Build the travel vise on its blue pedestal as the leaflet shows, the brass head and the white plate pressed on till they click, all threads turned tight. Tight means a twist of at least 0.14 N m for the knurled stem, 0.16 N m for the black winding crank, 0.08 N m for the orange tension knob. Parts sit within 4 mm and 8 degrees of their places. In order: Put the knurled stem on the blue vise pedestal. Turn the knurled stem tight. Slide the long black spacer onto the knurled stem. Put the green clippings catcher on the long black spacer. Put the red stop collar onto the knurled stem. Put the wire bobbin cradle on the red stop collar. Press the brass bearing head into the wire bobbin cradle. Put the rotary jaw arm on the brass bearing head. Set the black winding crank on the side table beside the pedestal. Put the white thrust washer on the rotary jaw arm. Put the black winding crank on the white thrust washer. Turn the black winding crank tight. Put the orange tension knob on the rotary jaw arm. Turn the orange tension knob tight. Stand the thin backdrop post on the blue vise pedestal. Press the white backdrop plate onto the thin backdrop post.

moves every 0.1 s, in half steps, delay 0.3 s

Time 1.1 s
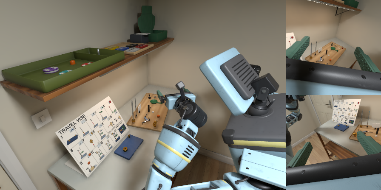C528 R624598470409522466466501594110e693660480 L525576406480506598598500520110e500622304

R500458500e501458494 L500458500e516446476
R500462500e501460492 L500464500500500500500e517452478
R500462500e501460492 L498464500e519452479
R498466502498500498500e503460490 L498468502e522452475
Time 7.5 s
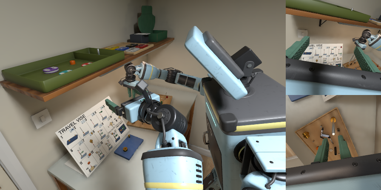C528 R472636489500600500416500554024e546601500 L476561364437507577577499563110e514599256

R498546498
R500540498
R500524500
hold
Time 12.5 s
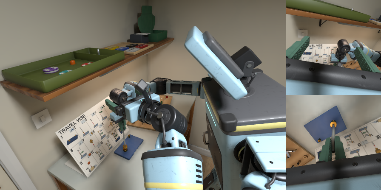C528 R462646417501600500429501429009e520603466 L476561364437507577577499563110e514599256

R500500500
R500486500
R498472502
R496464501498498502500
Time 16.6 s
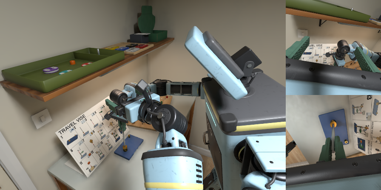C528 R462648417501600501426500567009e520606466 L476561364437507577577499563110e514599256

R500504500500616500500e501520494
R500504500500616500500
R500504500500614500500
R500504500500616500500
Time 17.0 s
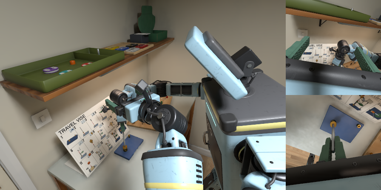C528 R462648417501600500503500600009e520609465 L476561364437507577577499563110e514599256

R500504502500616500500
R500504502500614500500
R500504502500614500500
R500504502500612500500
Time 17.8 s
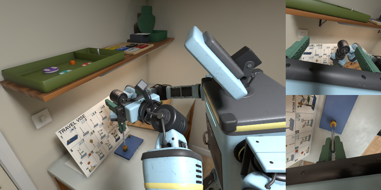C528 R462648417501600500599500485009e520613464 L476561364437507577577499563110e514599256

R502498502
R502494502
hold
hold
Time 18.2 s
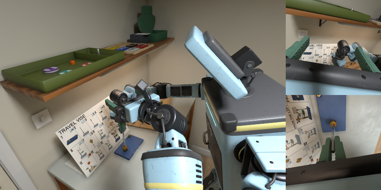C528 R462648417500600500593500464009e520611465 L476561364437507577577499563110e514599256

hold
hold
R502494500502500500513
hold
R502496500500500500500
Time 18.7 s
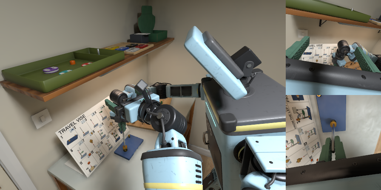C528 R462648417500600500593500464009e520611465 L476561364437507577577499563110e514599256

R500502500
R498502500500496500500
R500504500500476500500
R500504500500452500500
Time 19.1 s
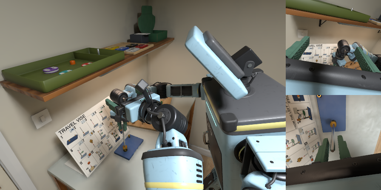C528 R463647417500600501593500463022e520610465 L476561364437507577578499563110e514599256

R500502500500422500500e499472510
R500500500500398500500
R500500500500388500500
R500502500500386498500
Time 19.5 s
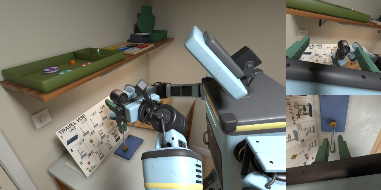C528 R462648417500600500599500489022e520608466 L476561364437507577577499563110e514599256

R500500500500386500500
R500500500500386500500
R500500500500386500500
R500498500500388500500
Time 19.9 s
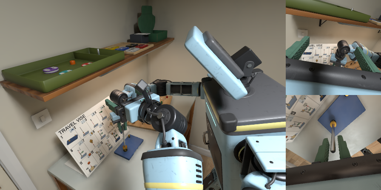C528 R462648417501600501574499567022e520605466 L476561364437507577577499563110e514599256

R500500500500388500500
R500500500500386500500
R500500500500386500500
R500500500500386500500
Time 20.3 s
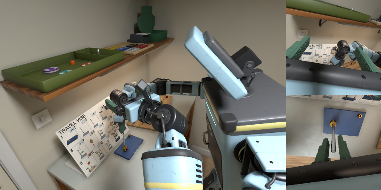C528 R462648417500600501497499600022e520603467 L476561364437507577577499563110e514599256

R500500500500388498500
R500500500500386498500
R500500500500386500500
R500500500500386500500
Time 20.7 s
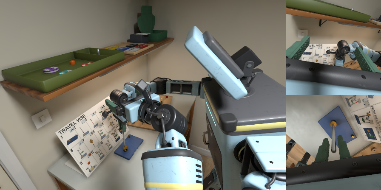C528 R462648417500600501422500562022e520602467 L476561364437507577577499563110e514599256

R500500500500388500500
R500500500500386500500
R500500500500386498500
R500500500500388498500
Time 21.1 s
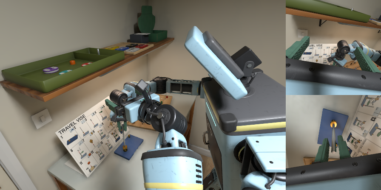C528 R462648417500600501402501481022e520601467 L476561364437507577577499563110e514599256

R500500500500386500500
R500500500500390500500
R500500500500410498500
R500500500500436498478
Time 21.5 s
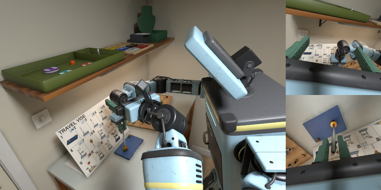C528 R462648417500600501451501413022e520600467 L476561364437507577577499563110e514599256

R500500500500466500500
hold
hold
R500500498500504500500
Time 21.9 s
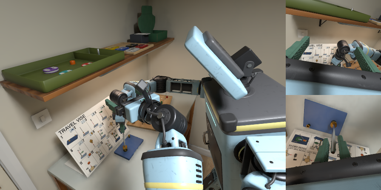C528 R462648417501600501508501400012e520599467 L476561364437507577577499563110e514599256

R500500500500524500500
R500500500500550500500
R500500500500580500500
R500500500500604500500
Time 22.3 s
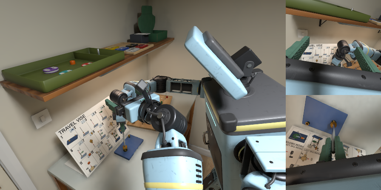C528 R462648417501600501507501400009e520599467 L476561364437507577577499563110e514599256

R500500500500612500500
R500500500502614500500
R500500500502614500500
R500500500502614500500
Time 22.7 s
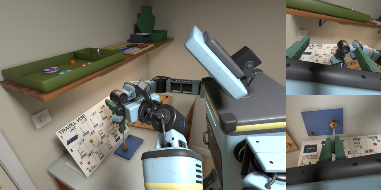C528 R462648417501600500445501417009e520600467 L476561364437507577577499563110e514599256

R500500500502616500500
R502500500502614500500
R502500500502614500500
R502500500500614500500
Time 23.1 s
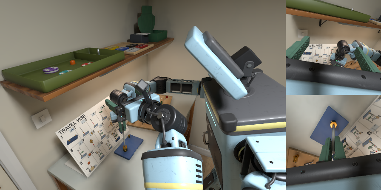C528 R462648417501600500401501488009e520601467 L476561364437507577577499563110e514599256

R502500500500614500500
R502500500500614500500
R502500500500616500500
R502500500500614500500
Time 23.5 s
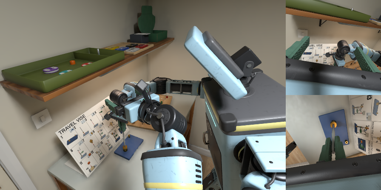C528 R462648417500600500427500568009e520602467 L476561364437507577577499563110e514599256

R502500498500614500500
R502500498500614500500
R502500498500614500500
R502500498500614500500
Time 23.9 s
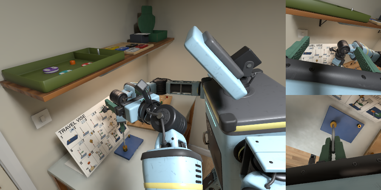C528 R462648417500600500505500600009e520604467 L476561364437507577577499563110e514599256

R502500498500614500500
R502500498500614500500
R502500498500614500500
R502500498500610500500
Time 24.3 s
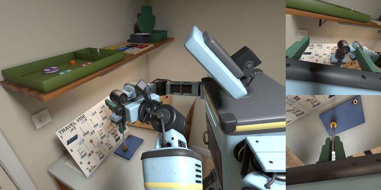C528 R462648417500600501580499560009e520605466 L476561364437507577577499563110e514599256

R500500498500590500500
R500500498500566500500
R500498498500534500500
R500498498500512500500
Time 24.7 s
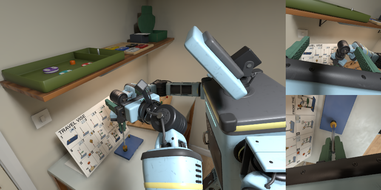C528 R462648417500600501598500481009e520607466 L476561364437507577577499563110e514599256

hold
hold
R500498498500498500513
hold
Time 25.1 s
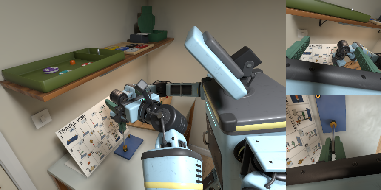C528 R462648417500600501591500459009e520607466 L476561364437507577577499563110e514599256

hold
hold
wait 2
R500500500500496500500
R500502502500476500500
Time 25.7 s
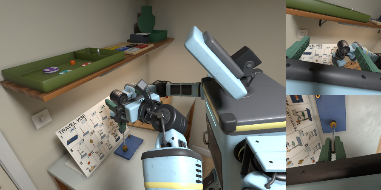C528 R462648417500600501592500460022e520607466 L476561364437507577577499563110e514599256

R500500502500450500500
R500500500500420500500
R500500500500396500500
R500500500500388500500
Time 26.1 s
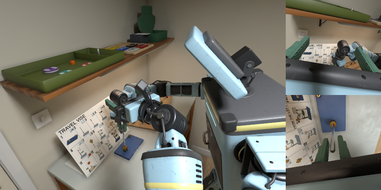C528 R462648417500600501596500472022e520607466 L476561364437507577577499563110e514599256

R500500500500386500500
R500500500500384500500
R500500500500386500500
R500500500500386500500
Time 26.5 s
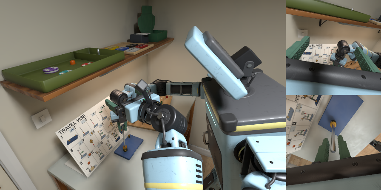C528 R462648417500600500588499548022e520605466 L476561364437507577577499563110e514599256

R500500500500384500500
R500500500500386500500
R500500500500384500500
R500500500500384500500
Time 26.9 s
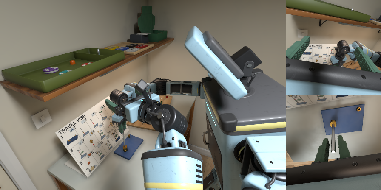C528 R462648417500600501520499598022e520603467 L476561364437507577577499563110e514599256

R500500500500384500500
R500500500500386500500
R500500500500386498500
R500500500500384498500
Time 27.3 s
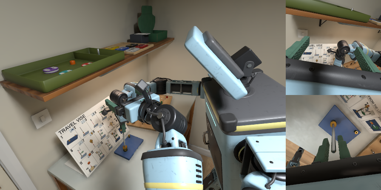C528 R462648417500600501437500578022e520602467 L476561364437507577577499563110e514599256

R500500500500384500500
R500498500500384500500
R500500500500386500500
R500500500500386500500
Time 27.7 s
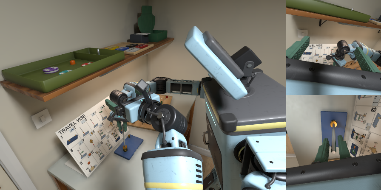C528 R462648417501600501400501502022e520601467 L476561364437507577577499563110e514599256

R500500500500386498500
R500500500500386498500
R500500500500388500500
R500500500500408500500
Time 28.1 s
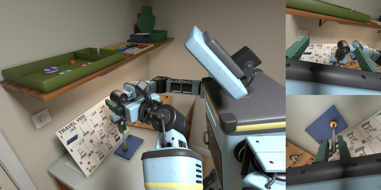C528 R462648417500600501434501425022e520600467 L476561364437507577577499563110e514599256

R500500500500436500478
R500500500500466500500
R500500500500488500500
hold
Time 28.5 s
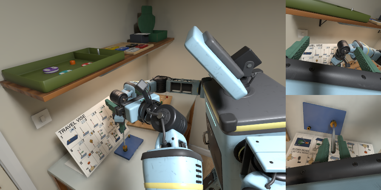C528 R462648417500600501503501400022e520599467 L476561364437507577577499563110e514599256

R500500500500504500500
R500500500500526500500
R500500500500550500500
R500500500500580500500
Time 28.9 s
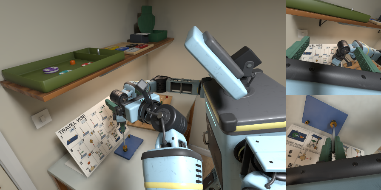C528 R462648417500600501513501401009e520599468 L476561364437507577577499563110e514599256

R500500500500604500500
R500500500500612500500
R500500500500614500500
R500500500500616500500
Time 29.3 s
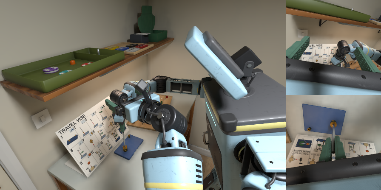C528 R462648417500600501466501406009e520600468 L476561364437507577577499563110e514599256

R500500500500614500500
R502500500500614500500
R502500500500614500500
R502500500500616500500
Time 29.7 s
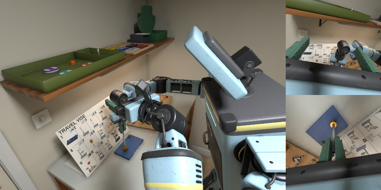C528 R462648417500600501406501465009e520601467 L476561364437507577577499563110e514599256

R502500500500616500500
R502500500500614500500
R502500500500614500500
R502500500500614500500
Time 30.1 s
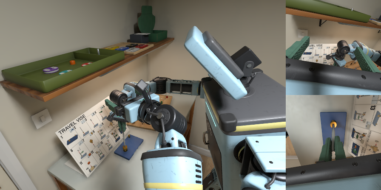C528 R462648417501600501413500549009e520602467 L476561364437507577577499563110e514599256

R502500500500614500500
R502500500500614500500
R502500500500614500500
R502500500500614500500
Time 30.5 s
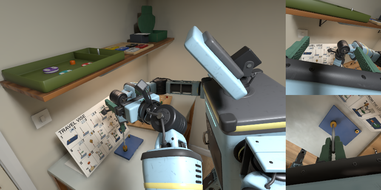C528 R462648417501600500481500598009e520603467 L476561364437507577577499563110e514599256

R502500498502614500500
R502500498502614500500
R502500498500614500500
R502500498500616500500
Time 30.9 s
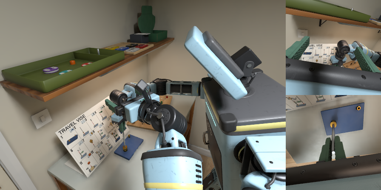C528 R462648417501600500563499578009e520605467 L476561364437507577577499563110e514599256

R502500498502610500500
R502500498502590500500
R502500498500566500500
R500500498500534500500
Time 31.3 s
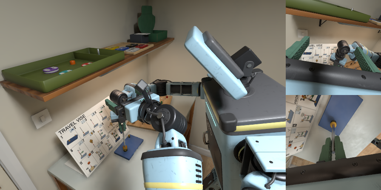C528 R462648417500600500600500502009e520606466 L476561364437507577577499563110e514599256

hold
hold
R500500498500500500513
hold
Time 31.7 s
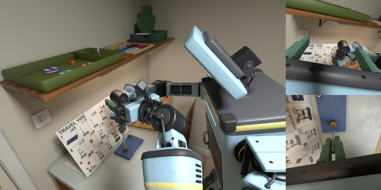C528 R462648417500600500593500462009e520607466 L476561364437507577577499563110e514599256

hold
hold
R500500502500496500500
R500500502500476500500
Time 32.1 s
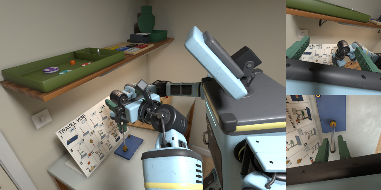C528 R462648417500600500593500462022e520607466 L476561364437507577577499563110e514599256

R500500500500450500500
R500500500500420500500
R500500500500398500500
R500498500500388500500
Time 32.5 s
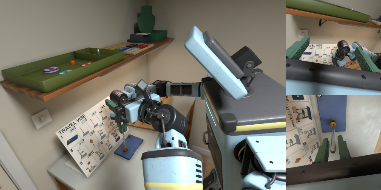C528 R462648417500600500597500475022e520607466 L476561364437507577577499563110e514599256

R500500500500386500500
R500500500500386500500
R500500500500386500500
R500500500500386500500
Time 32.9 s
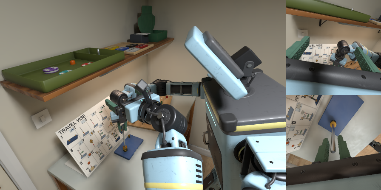C528 R462648417501600500587499550022e520605467 L476561364437507577577499563110e514599256

R500500500500386500500
R500498500500386500500
R500500500500386500500
R500500500500386500500
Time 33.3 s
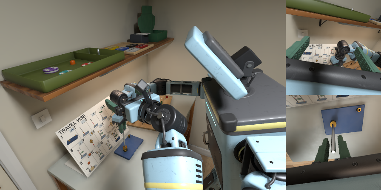C528 R462648417501600501519499598022e520603467 L476561364437507577577499563110e514599256

R500500500500386500500
R500500500500386500500
R500500500500384498500
R500500500500386498500
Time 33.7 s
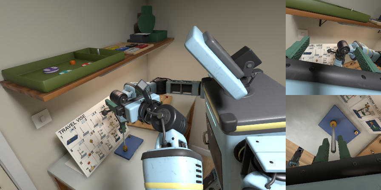C528 R462648417500600501437500578022e520602467 L476561364437507577577499563110e514599256

R500500500500386500500
R500500500500386500500
R500500500500386500500
R500500500500386500500
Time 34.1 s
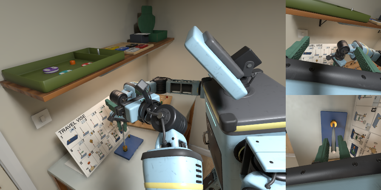C528 R462648417501600501400501502022e520601467 L476561364437507577577499563110e514599256

R500500500500386498500
R500500500500386498500
R500500500500390500500
R500500500500410500500
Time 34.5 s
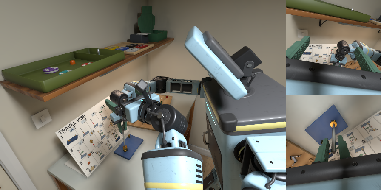C528 R462648417500600501434501425022e520600467 L476561364437507577577499563110e514599256

R500500500500436498478
R500500500500466498500
R500500500500490500500
hold
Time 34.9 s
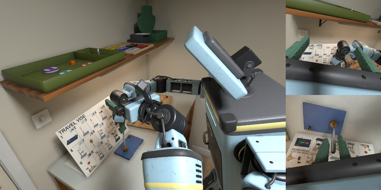C528 R462648417500600501503501400022e520599467 L476561364437507577577499563110e514599256

R500500500500504500500
R500500500500524500500
R500500500500550500500
R500500500500580500500
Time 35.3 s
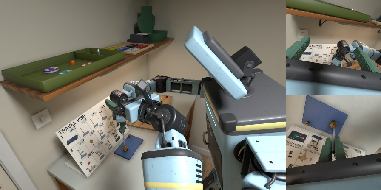C528 R462648417501600501512501401009e520599467 L476561364437507577577499563110e514599256

R500500500502604500500
R500500500502612500500
R500500500502614500500
R500500500502614500500
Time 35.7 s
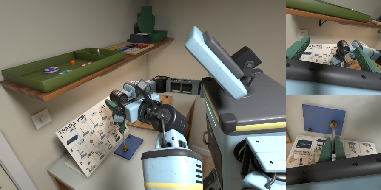C528 R462648417501600501466501406009e520600467 L476561364437507577577499563110e514599256

R502500502502614500500
R502500502502614500500
R502500502502616500500
R502500500502616500500
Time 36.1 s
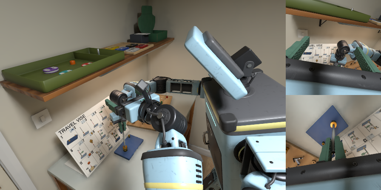C528 R462648417501600500406501465009e520601467 L476561364437507577577499563110e514599256

R502500500502616500500
R502500500502614500500
R502500500502614498500
R502500500500614498500
